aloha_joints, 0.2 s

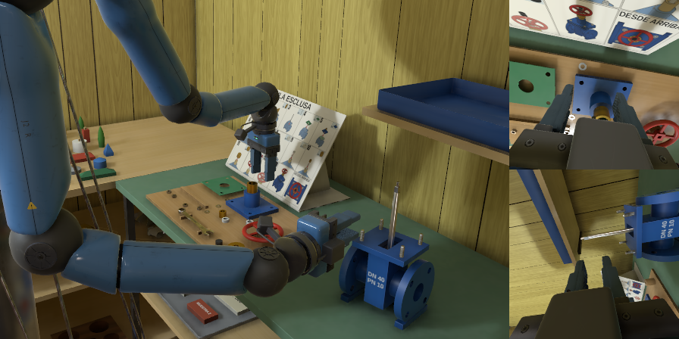R joints -9 -6 89 99 -38 -11, 539 -2 1026, 68 73 0, 0 0 -100, 25. L joints 52 24 65 0 -89 -19, 388 607 881, 0 -1 -100, 55 -84 1, 60. Torso joints 800. Base. Camera 373 -938 1497, 0 93 -37, 100 1 2
[0.907, 0.421, 1.129, 0.005, -1.556, -0.326, 0.64, -0.162, -0.103, 1.558, 1.721, -0.669, -0.193, 0.26, 0.800, 0.000, 0.000, 0.000]

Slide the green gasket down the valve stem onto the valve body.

[1.016, 0.444, 1.024, 0.000, -1.466, -0.433, 0.64, -0.162, -0.103, 1.558, 1.722, -0.669, -0.194, 0.26, 0.800, 0.000, 0.000, 0.000]
